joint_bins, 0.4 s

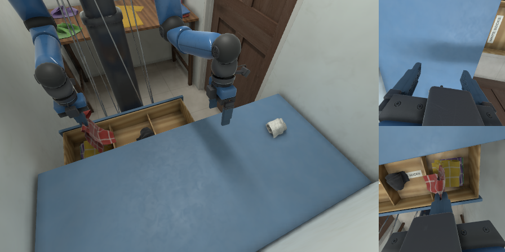R joints -4 -24 117 0 -93 4, 287 -199 862, 0 0 -100, 0 -100 0, 2. L joints 7 11 100 2 -102 -101, 522 264 959, 14 -1 -99, -99 7 -14, 87. Torso joints 789. Base. Camera 868 -17 1444, -55 27 -79, 41 91 2

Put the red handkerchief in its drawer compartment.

155 129 118 128 136 101 0 128 128 128 128 128 128 236 128 128 128 128
